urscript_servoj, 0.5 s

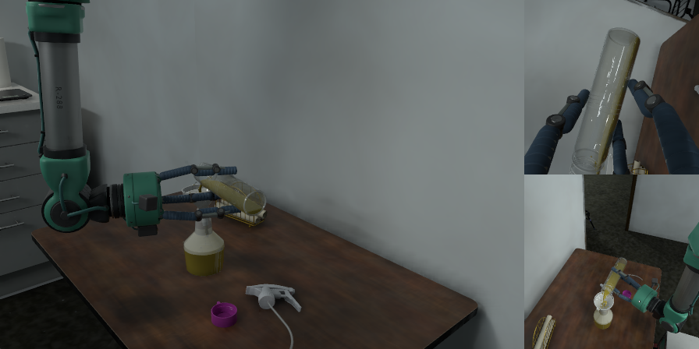R joints -12 24 52 108 37 -93 -148, 688 -44 962, 90 -43 0, -37 -78 -50, 70. Torso joints 148. Camera 173 -747 1308, 61 72 -34, 77 -64 1
servoj([-0.2077, 0.4142, 0.9083, 1.8874, 0.6512, -1.6244, -2.5744])
rq_move(116)
set_torso([0.148])

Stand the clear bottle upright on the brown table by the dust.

servoj([-0.2060, 0.4078, 0.9109, 1.8884, 0.6479, -1.6003, -2.5115])
rq_move(127)
